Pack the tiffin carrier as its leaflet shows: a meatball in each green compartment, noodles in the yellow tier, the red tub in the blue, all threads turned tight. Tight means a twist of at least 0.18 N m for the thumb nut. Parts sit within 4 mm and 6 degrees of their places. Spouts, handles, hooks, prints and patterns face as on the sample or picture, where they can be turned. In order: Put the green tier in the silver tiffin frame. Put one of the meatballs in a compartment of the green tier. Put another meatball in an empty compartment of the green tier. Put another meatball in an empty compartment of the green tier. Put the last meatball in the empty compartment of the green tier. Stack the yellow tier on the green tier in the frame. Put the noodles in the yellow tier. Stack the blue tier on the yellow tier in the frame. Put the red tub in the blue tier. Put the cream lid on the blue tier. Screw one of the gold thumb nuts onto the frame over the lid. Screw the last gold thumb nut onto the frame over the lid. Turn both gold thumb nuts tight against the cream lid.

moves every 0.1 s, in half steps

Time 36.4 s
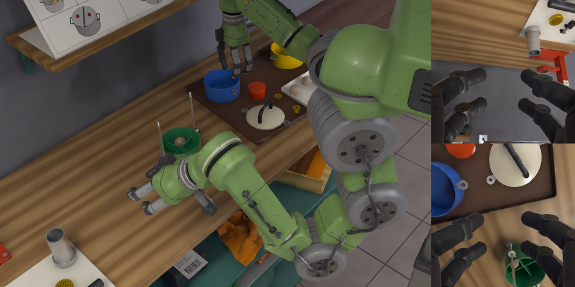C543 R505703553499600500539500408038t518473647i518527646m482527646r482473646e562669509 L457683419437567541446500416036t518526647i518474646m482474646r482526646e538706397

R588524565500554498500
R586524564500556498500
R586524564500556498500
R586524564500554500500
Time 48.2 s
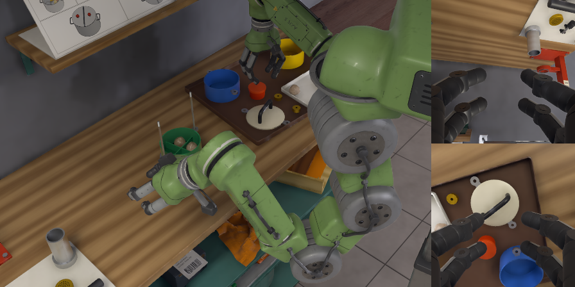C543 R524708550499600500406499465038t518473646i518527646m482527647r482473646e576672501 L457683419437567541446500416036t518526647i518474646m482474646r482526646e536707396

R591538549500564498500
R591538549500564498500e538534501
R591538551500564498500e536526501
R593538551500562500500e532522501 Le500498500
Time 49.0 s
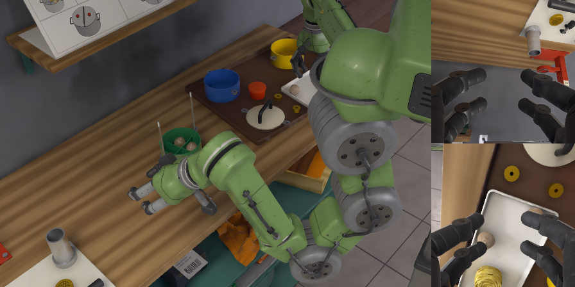C543 R562724571500600500417500556038t518473646i518527646m482527647r482473646e590682503 L457683419437567541446500416036t518526647i518474646m482474646r482526646e535707396

R587536549500562500500 Le504496500
R583532546502558500500
R567526534502546498500
R545518523502532498500
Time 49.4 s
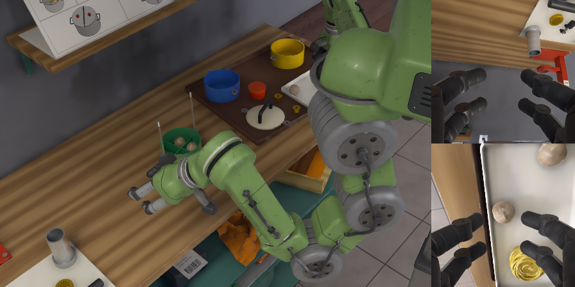C543 R578731580500600499444500583038t518473646i518527646m482527647r482473646e594686507 L458683419437567540446500416036t518526647i518474646m482474646r482526646e536707396

R522506511
R508498502502504500500
hold
hold
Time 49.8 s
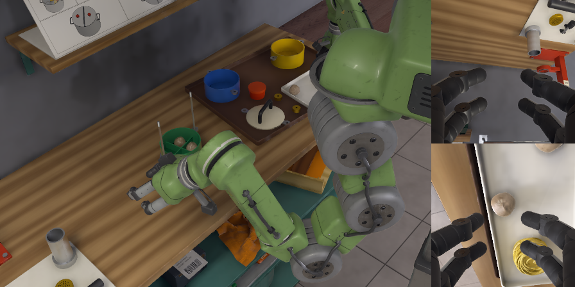C543 R579731581499600500448499585038t518473646i518527646m482527647r482473646e594687508 L457683419437567541446500416036t518526647i518474646m482474646r482526646e536707396

hold
R500500498
R500508498
R498520498
R498530498
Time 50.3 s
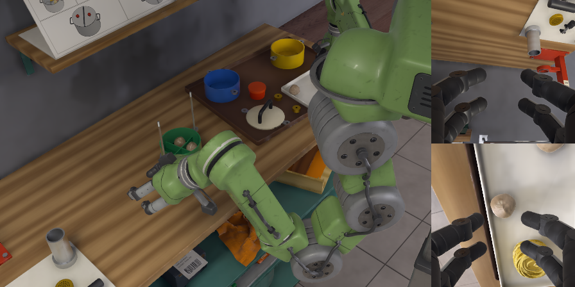C543 R579733581500600500448500585038t518473646i518527646m482527647r482473646e594688508 L457683419437567541446500416036t518526647i518474646m482474646r482526646e536707396

R500536498500500500500
R502532498
R502522498500500500500
R502512498
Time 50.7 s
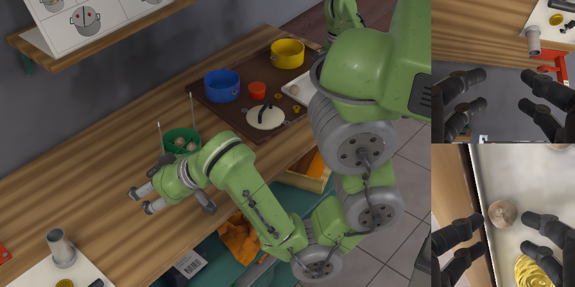C543 R579740581500600500448500585038t518473646i518527646m482527647r482473646e594692507 L457683419437567541446500416036t518526647i518474646m482474646r482526646e536707396

R500504498
hold
hold
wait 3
R500498496
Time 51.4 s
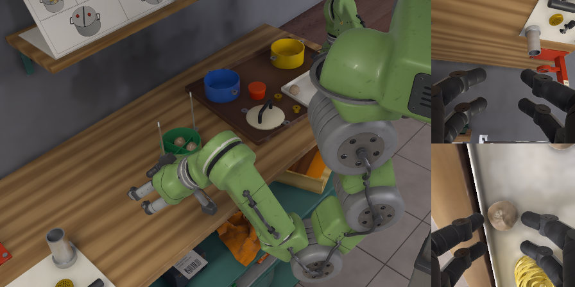C543 R579741581500600500448500585038t518473646i518527646m482527647r482473646e594692507 L457683419437567541446500416036t518526647i518474646m482474646r482526646e536707396

hold
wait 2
Rt500505500i500495500m500495500r500505500
Rt500510500i500489500m500489500r500510500
Rt500511500i500488500m500488500r500511500
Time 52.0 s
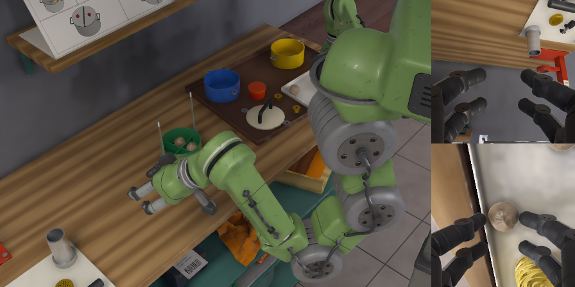C543 R579741581500600500448500585030t518477646i518523647m482523647r482476646e594692507 L457683419437567541446500416036t518526647i518474646m482474646r482526646e536707396

Rt500501500i500498500m500498500r500502500
Rt500500499i500498498m500500499r500500499
Ri500498498
R500490498t500505499i500495499m500496499r500503499
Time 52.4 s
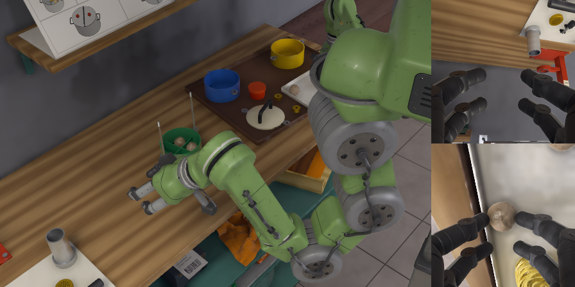C543 R579741581500600500448500585026t518479646i518521646m482519646r482480646e594692507 L457683419437567541446500416036t518526647i518474646m482474646r482526646e536707396

R498472496
R484450488500494500500m500497500r500503500
R465434477500486500500i500495499
R445432464500480500500
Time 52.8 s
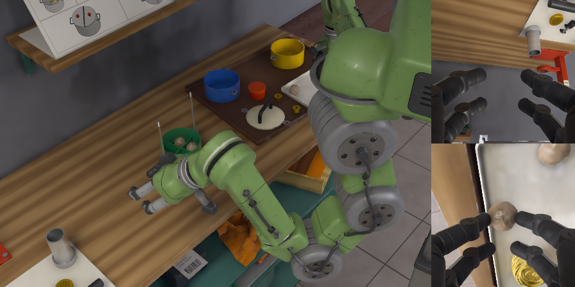C543 R575731579500600500444500583024t518481646i518521647m482516646r482483645e593688506 L458683419437567540446500416036t518526647i518474646m482474646r482526646e536707397

R429444456500476500500
R417456450498476500500e481468481 Le500502500
R413464448498476500500e481470481 Le500502500
R414470446498478500500e478476483 Le500502500
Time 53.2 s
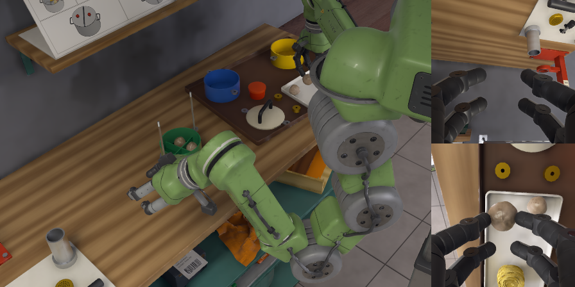C543 R558721569500600500430500571023t518481646i518520647m482516646r482484645e589682502 L457683419437567540446500416036t518526647i518474646m482474646r482526646e536707396

R414472446500478500500
R411470447500476502500
R413470448498476502500
R413470448498478502500
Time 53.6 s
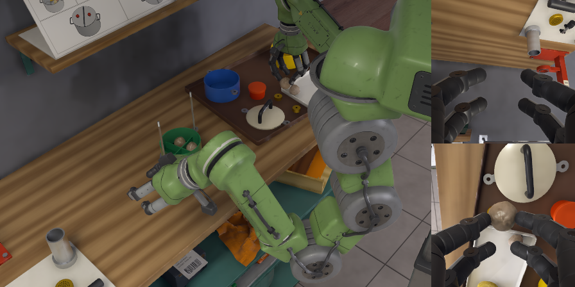C543 R539715557501600500419500558023t518481646i518520647m482516646r482484645e584678500 L457683419437567540446500416036t518526647i518474646m482474646r482526646e536707396

R413470448500478502500
R413470448500476502500
R414470446500476502500
R414470446498476502500
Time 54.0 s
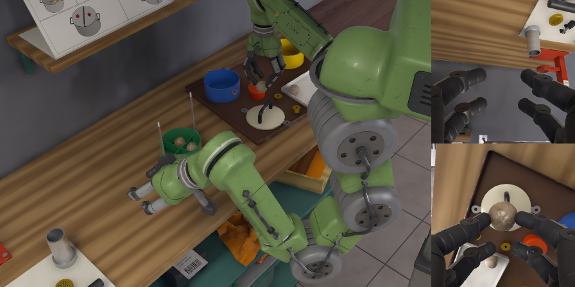C543 R520709546500600500410500544023t518481646i518520647m482516646r482484645e576673500 L457683419437567540446500416036t518526647i518474646m482474646r482526646e536707396

R413470448498478500500
R413470448500478500500
R413470448500476502500
R413470448500476502500
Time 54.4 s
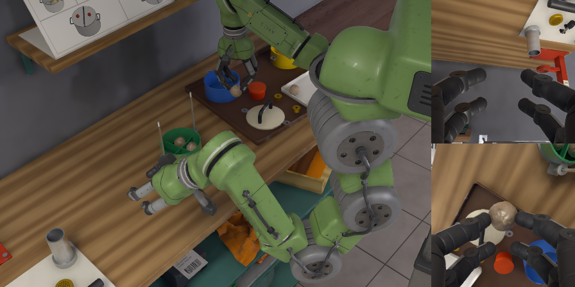C543 R501703535501600500404501528023t518481646i518520647m482516646r482484645e564667499 L457683419437567540446500416036t518526647i518474646m482474646r482526646e536707396

R413472448500478502500
R413478448500478502500
R412484445500476502500
R412496445500476504500
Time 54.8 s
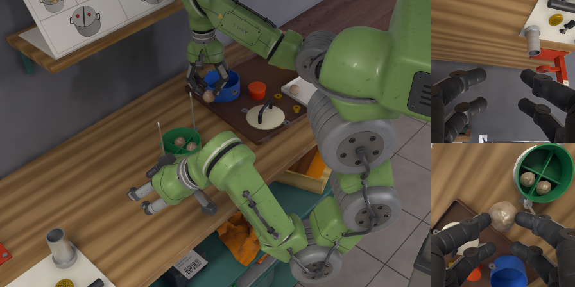C543 R482699523501600500401501511023t518481646i518520647m482516646r482484645e549662498 L457683419437567540446500416036t518526647i518474646m482474646r482526646e536707396

R413512448498476504500
R423536454500478502500
R437560462500478502500
R457582475500476504500
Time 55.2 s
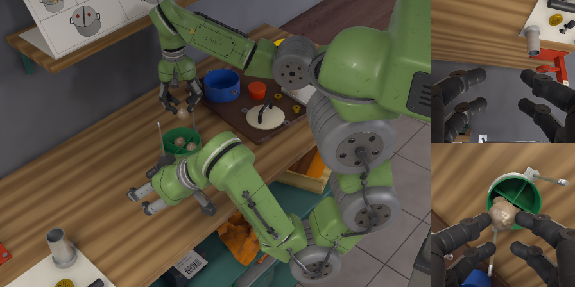C543 R465706513502600500400502494023t518481646i518520647m482516646r482484645e536665495 L457683419437567540446500416036t518526647i518474646m482474646r482526646e536707396

R478594487500478504500
R496588498500482504500
R502566502500486504500
R504540504500492502500
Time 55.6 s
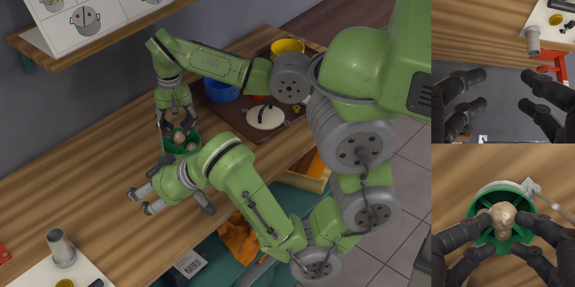C543 R461723511501600500402501480023t518481646i518520647m482516646r482484645e536673494 L457683419437567541446500416036t518526647i518474646m482474646r482526646e536707396

R504516502500496502500
hold
hold
hold
hold
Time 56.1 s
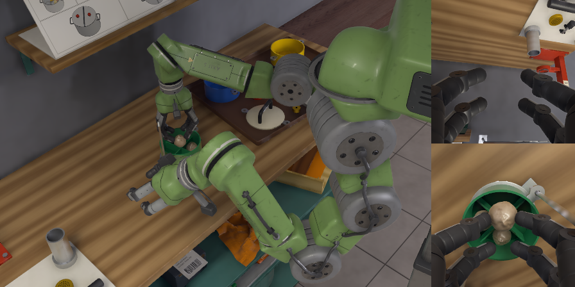C543 R462726511500600500402500478023t518481646i518520647m482516646r482484645e536675494 L457683419437567541446500416036t518526647i518474646m482474646r482526646e536707396

hold
R504498504
hold
hold
hold
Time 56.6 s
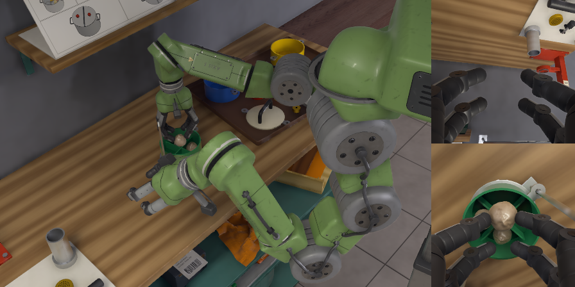C543 R462726511500600500402500478023t518481646i518520647m482516646r482484645e536675494 L457683419437567541446500416036t518526647i518474646m482474646r482526646e536707396

R504510500
R504524500
R504534500
R504538500
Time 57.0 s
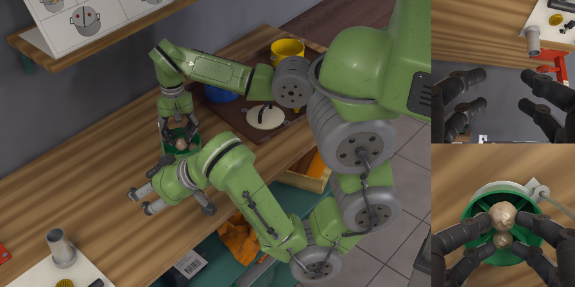C543 R462730511500600500402500478023t518481646i518520647m482516646r482484645e537676494 L457683419437567541446500416036t518526647i518474646m482474646r482526646e536707396

R504536500
R504532500
R504524498
R504516498
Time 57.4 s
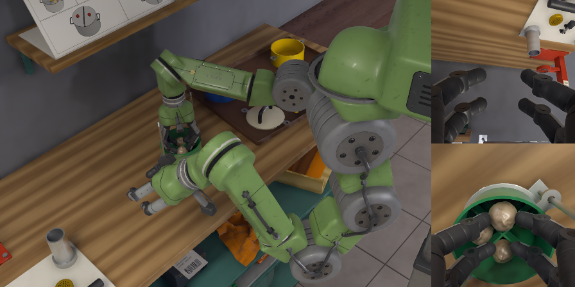C543 R462737511500600500402500478023t518481646i518520647m482516646r482484645e537679494 L457683419437567541446500416036t518526647i518474646m482474646r482526646e536707396

R502508500
hold
hold
hold
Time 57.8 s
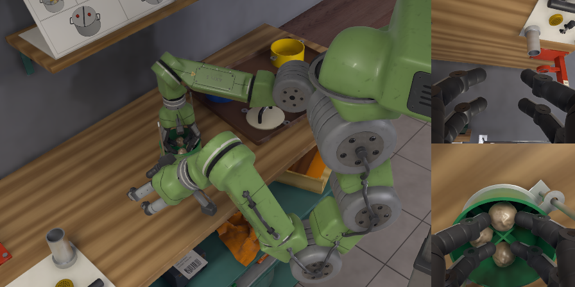C543 R462738511500600500402500478023t518481646i518520647m482516646r482484645e537679494 L457683419437567541446500416036t518526647i518474646m482474646r482526646e536707396

hold
hold
hold
hold
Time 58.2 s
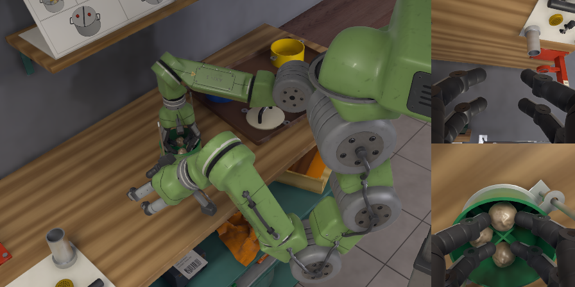C543 R462738511500600500402500478023t518481646i518520647m482516646r482484645e537679494 L457683419437567541446500416036t518526647i518474646m482474646r482526646e536707396

R502500498
Rt500502500i500497499
Rt500501500i500499500
Rt500499500i500501500m500501500r500499500
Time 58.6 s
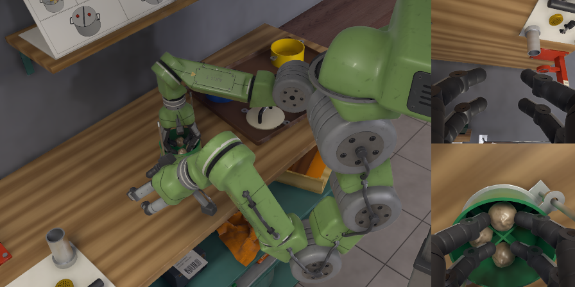C543 R462739511500600500402500478023t518480647i518519647m482516646r482484645e537679494 L457683419437567541446500416036t518526647i518474646m482474646r482526646e536707396

Ri500502500m500502500r500498500
Rt500498499i500503500m500503500r500497500
hold
hold
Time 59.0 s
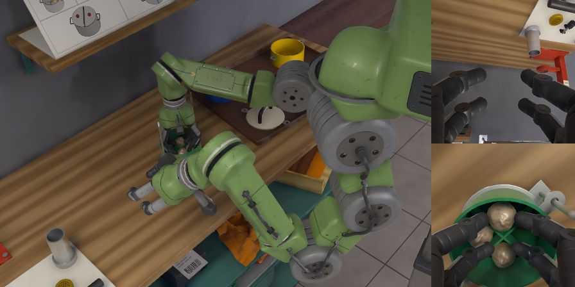C543 R462739511500600500402500478026t518478646i518520646m482518646r482481645e537679494 L457683419437567541446500416036t518526647i518474646m482474646r482526646e536707396

Ri500504500
R502496500
R502486500i500504500
R502476500i500504501
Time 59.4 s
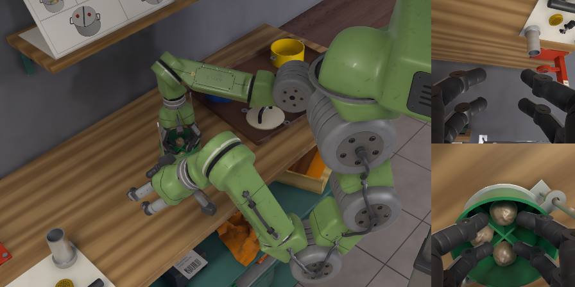C543 R462738511500600500402500478029t518478646i518523646m482518646r482481645e537679494 L457683419437567541446500416036t518526647i518474646m482474646r482526646e536707396

R504474500i500501500m500502500r500499500
R504476500i500499500m500503500r500498500
Ri500498500m500503501r500498501
Rr500498501
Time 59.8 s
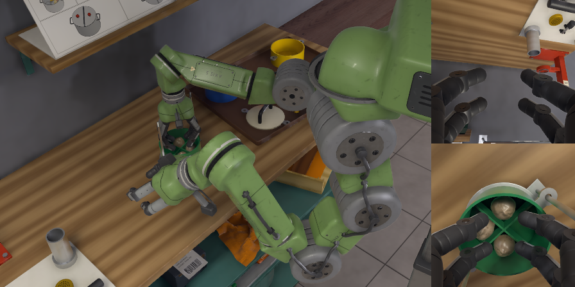C543 R462733511500600500402500478029t518478646i518523647m482521646r482479646e537678494 L457683419437567541446500416036t518526647i518474646m482474646r482526646e536707396

hold
hold
R502476500t500496501i500504500m500504500r500495500
R504452500t500492501i500508500m500508500r500492500
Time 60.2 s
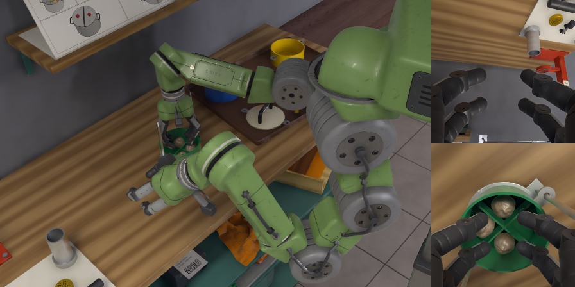C543 R462730511500600500402500478032t518476647i518524647m482523647r482476646e537677494 L457683419437567541446500416036t518526647i518474646m482474646r482526646e536707396

R504424500i500507500
R506406502
R512394508500494498500
R525396519500482498500
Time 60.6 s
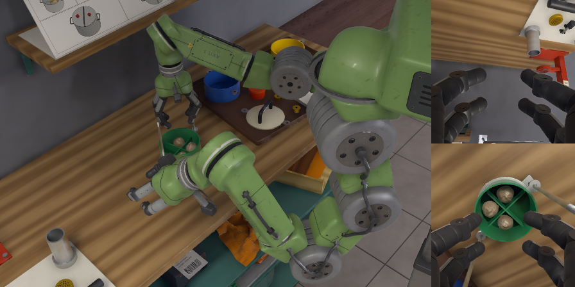C543 R463713512500600500403500477043t518470647i518530647m482530647r482471646e536670494 L457683419437567541446500416036t518526647i518474646m482474646r482526646e536707396

R547412537498458500500e526436517 Le498502500
R566432554498436500500
R582460566500424498500
R588486571500422498500
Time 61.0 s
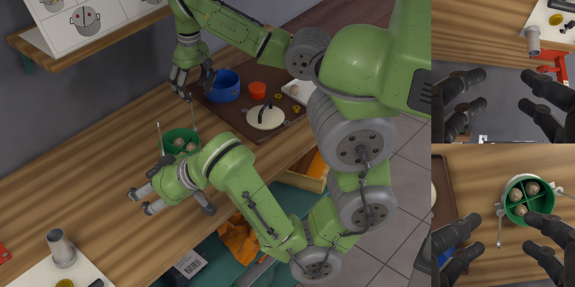C543 R477699524499600500424499435044t518470647i518530647m482530647r482470646e545660498 L457683419437567541446500416036t518526647i518474646m482474646r482526646e536707396

R590504573500420498500
R590514573500420498500
R588522573502420498500
R588526571502422498500
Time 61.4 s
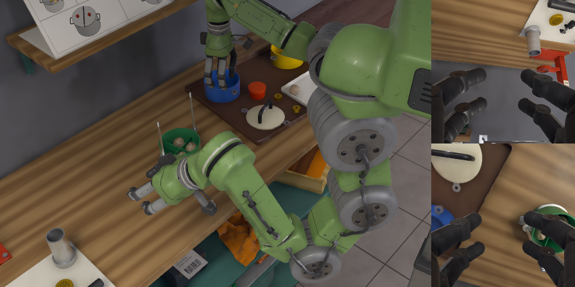C543 R495702539499600500473500404044t518470647i518530647m482530647r482470646e559660502 L457683419437567541446500416036t518526647i518474646m482474646r482526646e536707396

R588528571500422498500e550520515
R586528568500422498500e542528517
R586528568500422498500e540530517 Le500498500
R584526568502422500500e538526517
